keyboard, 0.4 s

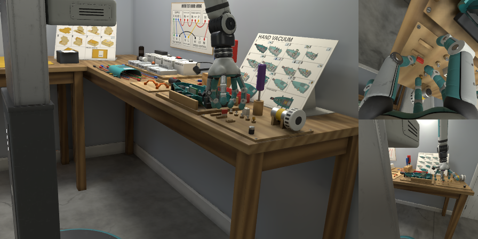R 162 273 1178, 9 98 -19, 99 -6 15, 49, tips 0 -22 147, 68 -22 148, 13 18 147, -31 42 152, -110 -36 130. Base. Camera 1179, 1 27 96, 100 -4 0

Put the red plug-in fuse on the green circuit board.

> f3 x7 index -1 0 -1 ring 5 -7 -1
